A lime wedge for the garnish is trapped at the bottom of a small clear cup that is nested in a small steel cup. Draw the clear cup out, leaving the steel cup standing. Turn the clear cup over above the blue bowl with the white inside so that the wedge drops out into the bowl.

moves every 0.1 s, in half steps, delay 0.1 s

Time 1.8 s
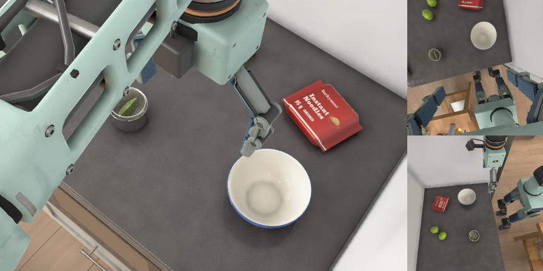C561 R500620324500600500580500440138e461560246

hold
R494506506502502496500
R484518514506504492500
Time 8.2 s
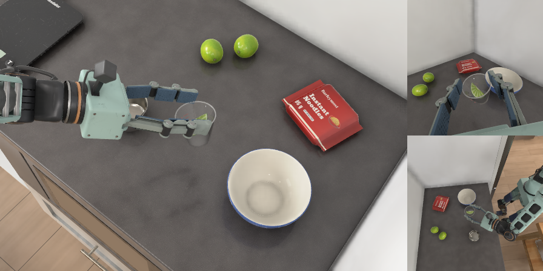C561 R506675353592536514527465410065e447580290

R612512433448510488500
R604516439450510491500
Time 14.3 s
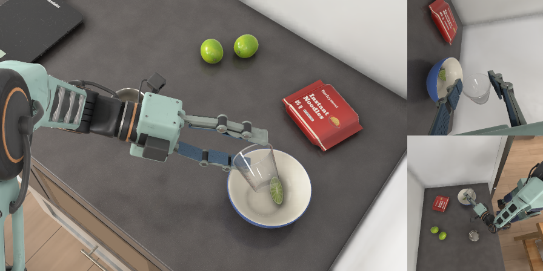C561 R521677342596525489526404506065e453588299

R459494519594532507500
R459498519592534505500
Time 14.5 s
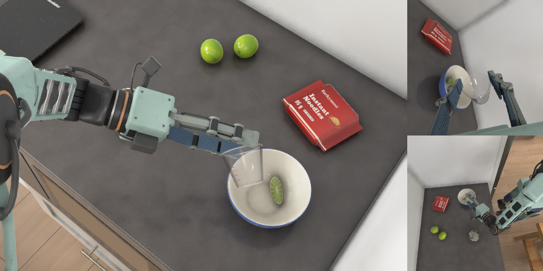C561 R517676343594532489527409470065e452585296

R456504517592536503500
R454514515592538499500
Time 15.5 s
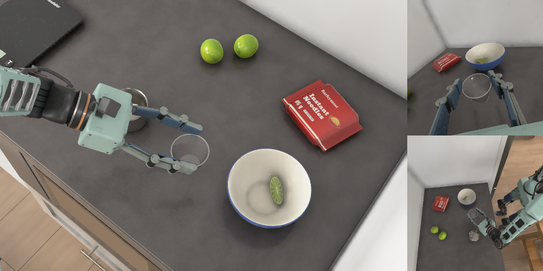C561 R498696350590542490490500401065e441597305

R500512502
hold
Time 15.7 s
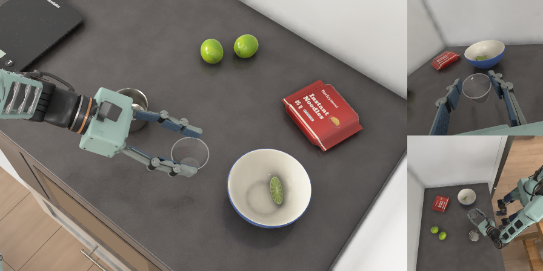C561 R498698350590542490490500401065e441598305

hold
R500502500500500500524
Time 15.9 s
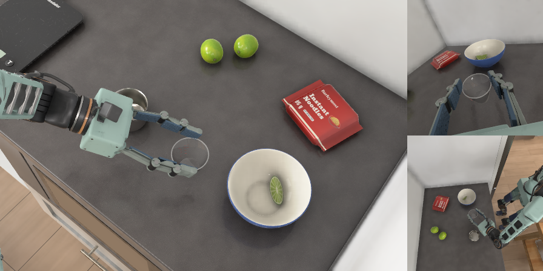C561 R498698350590542491490500401065e441598305

hold
hold
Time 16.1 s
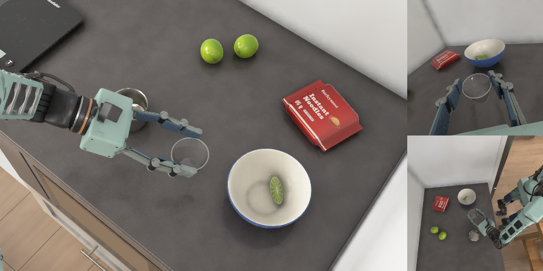C561 R498698350590542491490500401069e441598305

hold
hold
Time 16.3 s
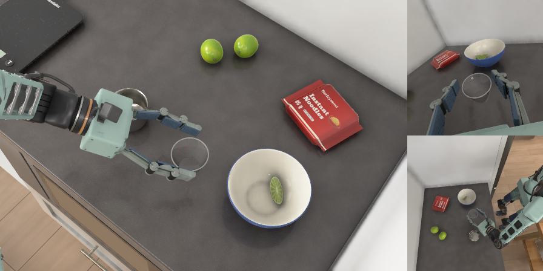C561 R498698350590542491490500401087e441598305

hold
R498496500
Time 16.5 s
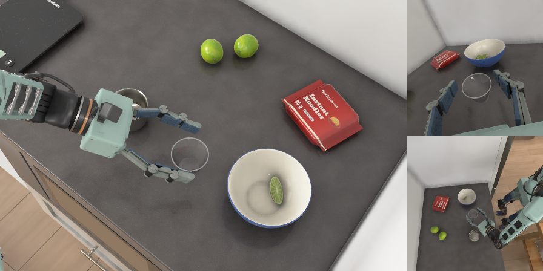C561 R498698350590542491490500401090e441598305

R494484500
R484470500
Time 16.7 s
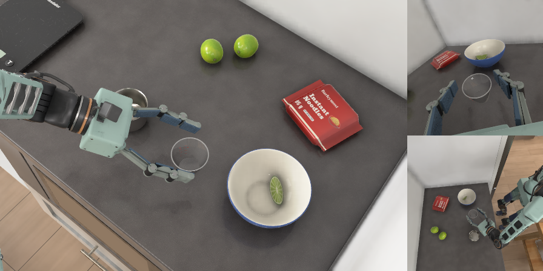C561 R498697350590542491490500401090e441597305

R466446503
R450426505
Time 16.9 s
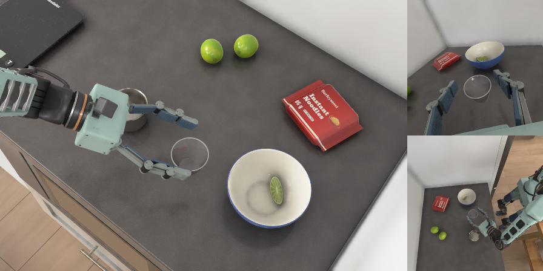C561 R494691351590542491490500401090e440594302

R442424506
R442434506
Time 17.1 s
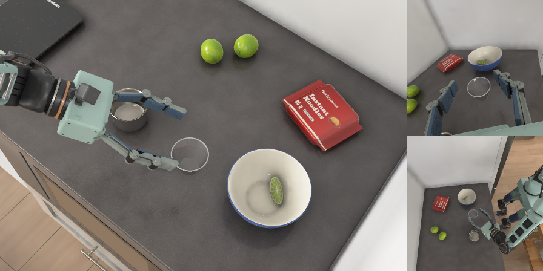C561 R488683351590543491490500401090e438590298

R454454507
R472474505
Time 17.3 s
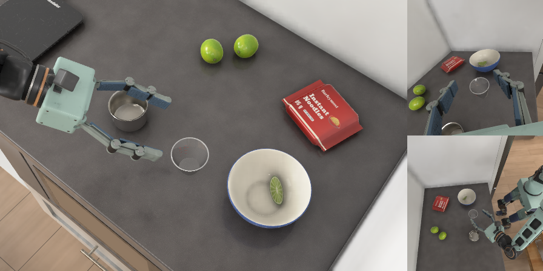C561 R482677352590543491490500401090e436588296

R488488502
hold
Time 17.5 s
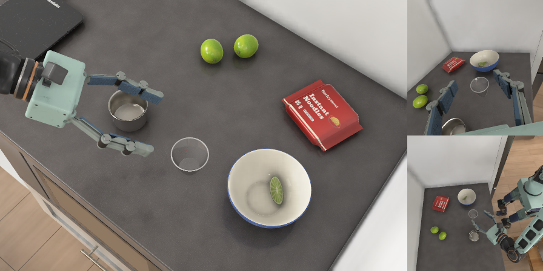C561 R481676352590543491490500401090e436587296

hold
hold
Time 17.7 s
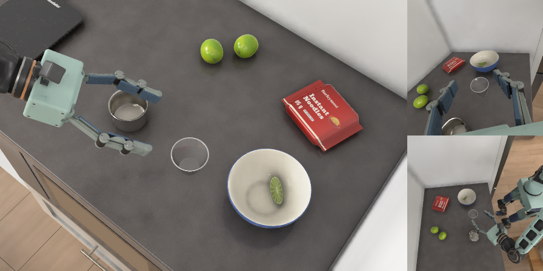C561 R481676352590542491490500401090e436587296

hold
hold
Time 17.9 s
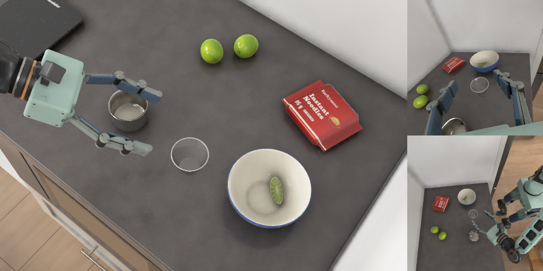C561 R481676352590542491490500401090e436587296

hold
hold
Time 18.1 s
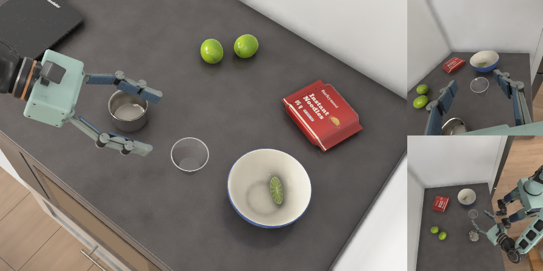C561 R481676352590542491490500401090e436587296

hold
hold
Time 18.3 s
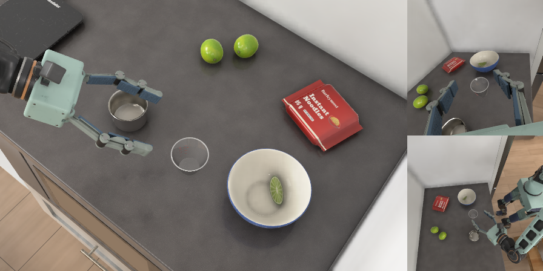C561 R481676352590542491490500401090e436587296

hold
hold
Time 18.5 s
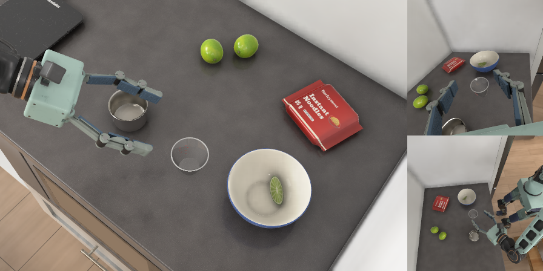C561 R481676352590542491490500401090e436587296

done
